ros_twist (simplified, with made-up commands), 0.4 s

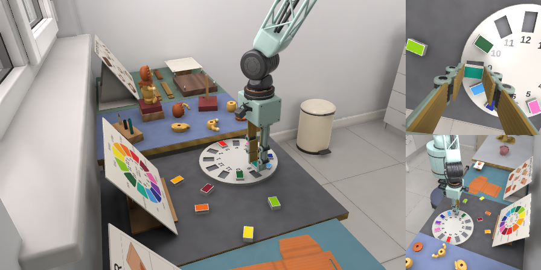R 457 -629 73, -1 1 -100, 12 -99 -1, 40. Base. Camera 854 113 664, -24 -83 -50, -95 30 -6

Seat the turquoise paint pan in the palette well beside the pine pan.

twist: {linear: {x: 0.006, y: -0.005, z: -0.025}, angular: {x: 0.00, y: 0.00, z: 0.11}}
gripper: {position: 0.032}
cmd_vel: {linear: {x: 0.000, y: 0.000}, angular: {z: 0.000}}
